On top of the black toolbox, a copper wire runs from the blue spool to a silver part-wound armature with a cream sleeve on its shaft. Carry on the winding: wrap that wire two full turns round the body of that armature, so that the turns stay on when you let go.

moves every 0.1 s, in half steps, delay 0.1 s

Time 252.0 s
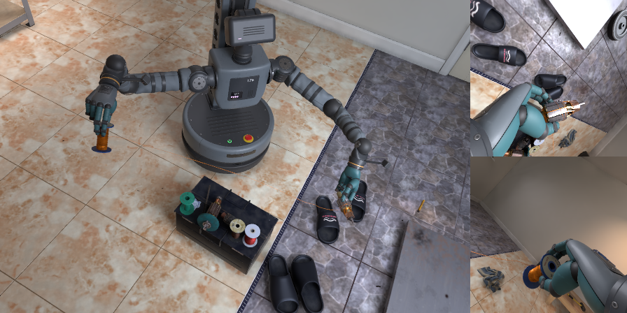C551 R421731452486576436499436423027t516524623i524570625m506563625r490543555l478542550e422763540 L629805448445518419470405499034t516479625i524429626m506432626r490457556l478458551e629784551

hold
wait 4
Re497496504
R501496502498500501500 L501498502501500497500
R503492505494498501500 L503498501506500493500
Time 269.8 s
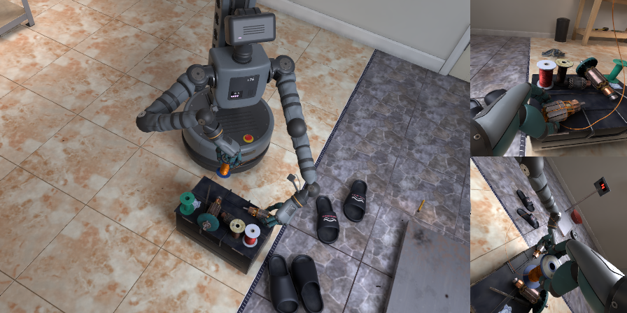C551 R520802482497599483598500480027t516524623i524570625m507563625r490543555l478542550e442782512 L564852456438576520535504594034t516479625i524429626m506432626r490457556l478458551e591793527

R489550505516518488500
R494536505511512490500
R497518504506506495500
hold
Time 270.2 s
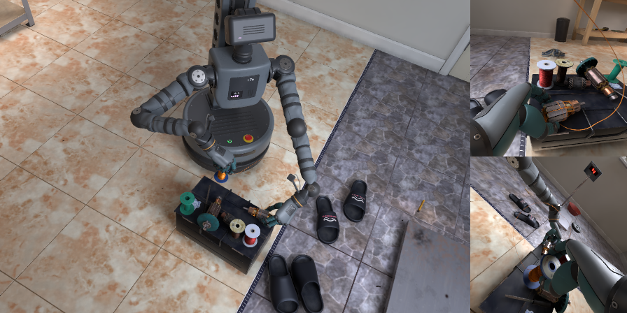C551 R518813484505600498594495467027t516524623i524570625m507563625r490543555l478542550e436785519 L564852456438576520535504594034t516479625i524429626m506432626r490457556l478458551e591793527

hold
hold
hold
hold
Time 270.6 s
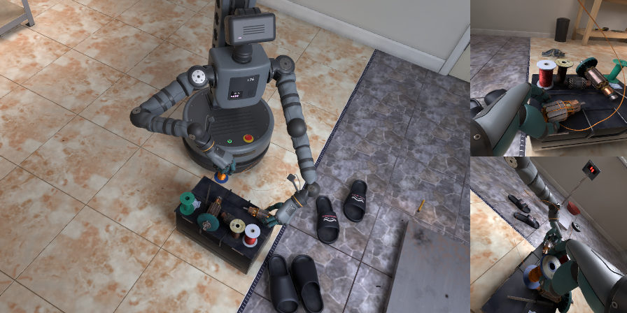C551 R518814484505600499594494466027t516524623i524570625m507563625r490543555l478542550e436785520 L564852456438576520535504594034t516479625i524429626m506432626r490457556l478458551e591793527

R501500502
hold
hold
hold
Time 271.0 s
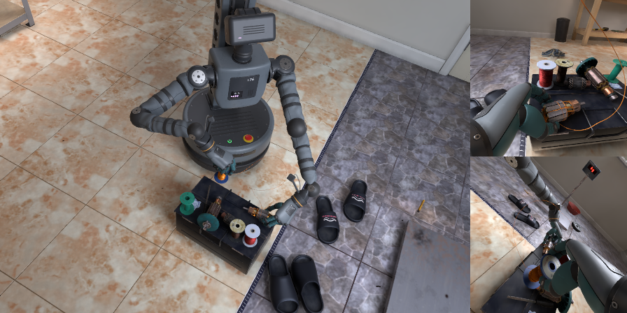C551 R518814484505600499594495467027t516524623i524570625m507563625r490543555l478542550e436785520 L564852456438576520535504594034t516479625i524429626m506432626r490457556l478458551e591793527

hold
hold
hold
hold
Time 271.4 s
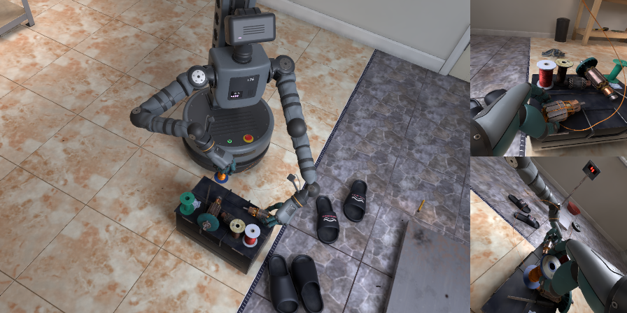C551 R518814484505600499594495467027t516524623i524570625m507563625r490543555l478542550e436785520 L564852456438576520535504594034t516479625i524429626m506432626r490457556l478458551e591793527

hold
hold
R498510501
R498524501497502499500
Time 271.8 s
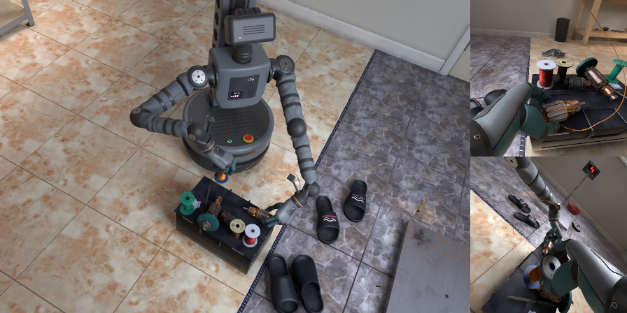C551 R518814484505600499594495467027t516524623i524570625m507563625r490543555l478542550e436785520 L564852456438576520535504594034t516479625i524429626m506432626r490457556l478458551e591793527

R496540502496504497500
R496550502498504496500
R496554502498504496500
R496554502498504496500
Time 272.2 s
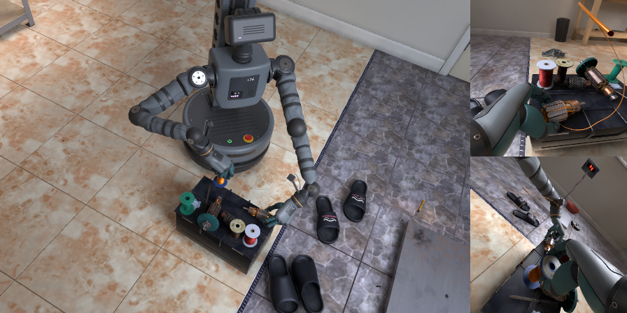C551 R517823484507600497593492465027t516524623i524570625m507563625r490543555l478542550e434787523 L564852456438576520535504594034t516479625i524429626m506432626r490457556l478458551e591793527

R495556503496504497500
R495554503496504497500
R496542502499504498500
R498528501499502498500
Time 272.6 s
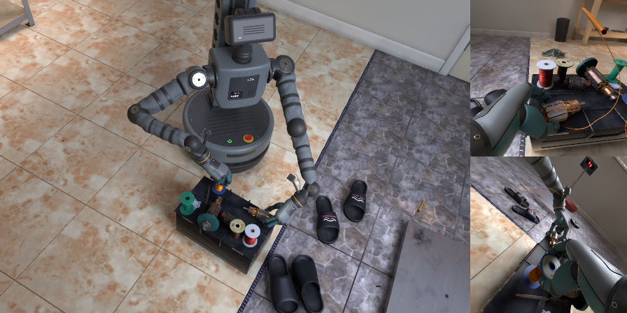C551 R516835484509599495592490462027t516524623i524570625m507563625r490543555l478542550e432789527 L564852456438576520535504594034t516479625i524429626m506432626r490457556l478458551e591793527

R500514500
hold
R501498502
R501498502
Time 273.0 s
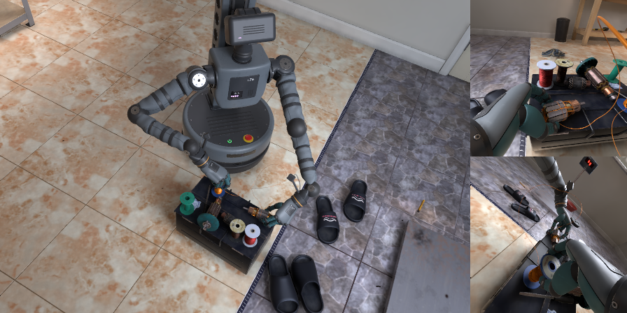C551 R516839484510599495591489461027t516524623i524570625m507563625r490543555l478542550e432790528 L564852456438576520535504594034t516479625i524429626m506432626r490457556l478458551e591793527

hold
hold
hold
hold
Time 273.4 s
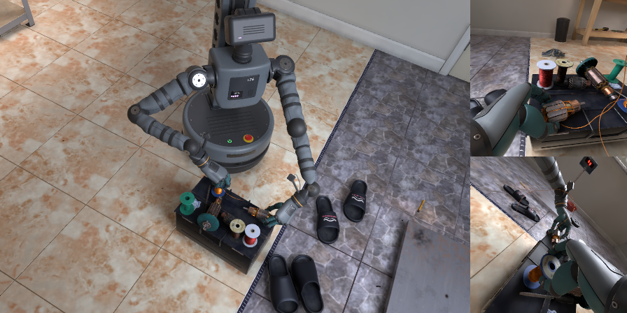C551 R516839484510599495591489461027t516524623i524570625m507563625r490543555l478542550e432790528 L564852456438576520535504594034t516479625i524429626m506432626r490457556l478458551e591793527

hold
hold
hold
hold
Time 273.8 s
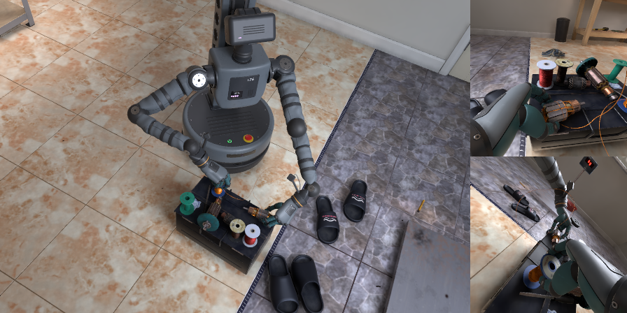C551 R516839484510599495591489461027t516524623i524570625m507563625r490543555l478542550e432790528 L564852456438576520535504594034t516479625i524429626m506432626r490457556l478458551e591793527

hold
hold
hold
hold
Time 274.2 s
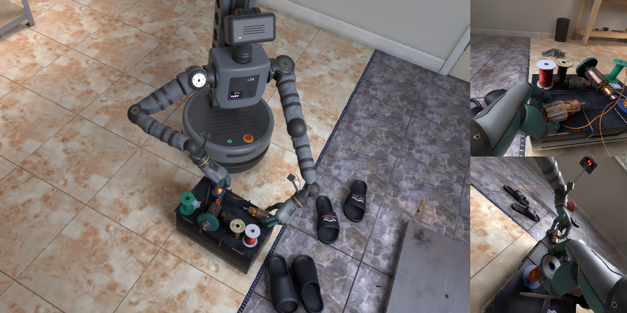C551 R516839484510599495591489461027t516524623i524570625m507563625r490543555l478542550e432790528 L564852456438576520535504594034t516479625i524429626m506432626r490457556l478458551e591793527

hold
Rt502526492m499490496
hold
hold
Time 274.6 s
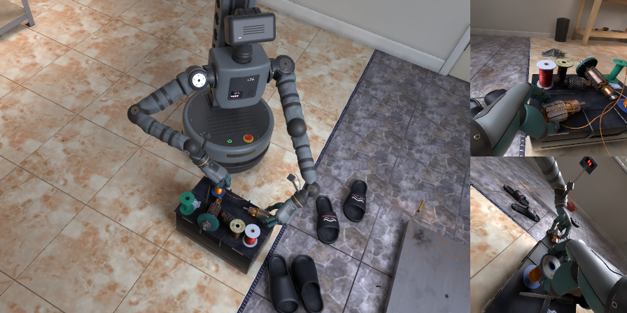C551 R516839484510599495591489461027t516524623i524570625m506563625r490543555l478542550e432790528 L564852456438576520535504594034t516479625i524429626m506432626r490457556l478458551e591793527

hold
hold
hold
hold
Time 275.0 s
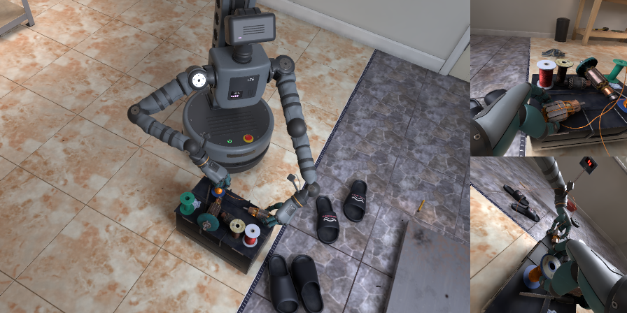C551 R516839484510599495591489461027t516525623i524570625m506563625r490543555l478542550e432790528 L564852456438576520535504594034t516479625i524429626m506432626r490457556l478458551e591793527

hold
hold
hold
hold
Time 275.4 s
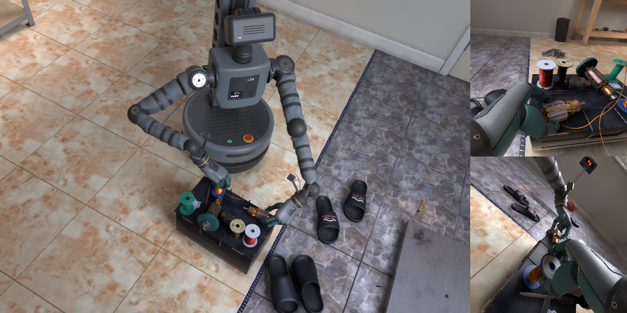C551 R516839484510599495591489461027t516525623i524570625m506563625r490543555l478542550e432790528 L564852456438576520535504594034t516479625i524429626m506432626r490457556l478458551e591793527

R500502500
R500506500
R501508502
R501506502
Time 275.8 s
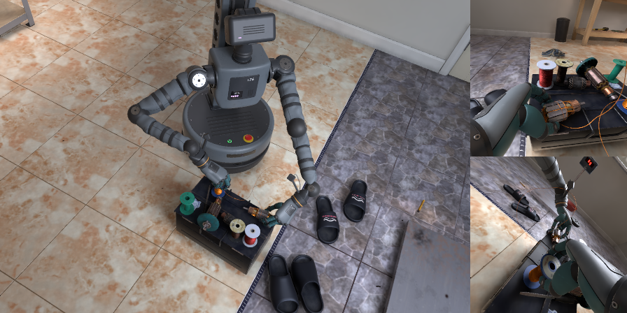C551 R516840484510599495591489461027t516525623i524570625m506563625r490543555l478542550e432790528 L564852456438576520535504594034t516479625i524429626m506432626r490457556l478458551e591793527

R500504500
R500502500
R501502502
R501502502
